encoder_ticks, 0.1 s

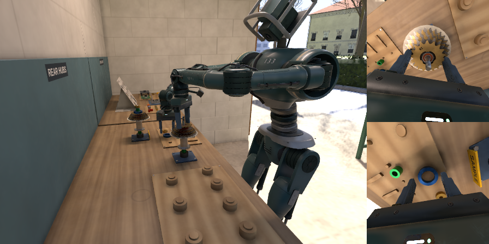R joints 85 48 -107 85 88 -68 -37, 506 -294 32, 1 0 -100, 96 -26 1, 59. L joints 89 7 -90 77 90 -93 29, 473 -19 161, -4 5 -100, 66 75 2, 72. Torso joints 467. Base. Camera 682 866 453, -22 -93 -30, -97 24 -2
3016,2597,827,3011,3052,1271,1622,59,3064,2123,1023,2920,3077,985,2377,72,467,0,0,2048

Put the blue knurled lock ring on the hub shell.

3009,2594,826,3007,3050,1277,1622,59,3061,2134,1024,2935,3072,993,2381,62,467,0,0,2048
